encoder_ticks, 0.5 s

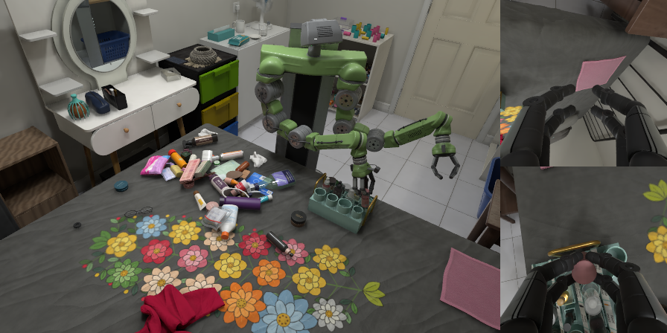R joints -52 19 54 46 141 113 -123, 469 291 168, 29 33 -90, 74 -67 0, 2, tips 19 -8 144, 18 11 143, -18 17 146, -18 -15 146. L joints 70 5 61 67 86 -130 -118, 401 634 254, 70 12 -71, 25 88 40, 24, tips 18 20 147, 18 -20 147, -18 -20 147, -18 20 147. Torso joints 366. Base. Camera 1621 -142 1163, -78 -7 -62, -11 99 3
1455,2264,2664,2567,3657,3331,644,2,19,-8,144,18,11,143,-18,17,146,-18,-15,146,2846,2104,2745,2814,3024,573,707,24,18,20,147,18,-20,147,-18,-20,147,-18,20,147,366,0,0,2048

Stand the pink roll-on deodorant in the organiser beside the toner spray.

1479,2454,2589,2371,3665,3421,479,0,18,1,140,18,-3,137,-18,-6,136,-18,7,135,2846,2104,2745,2814,3024,572,707,24,18,20,147,18,-20,147,-18,-19,147,-18,20,147,366,0,0,2048
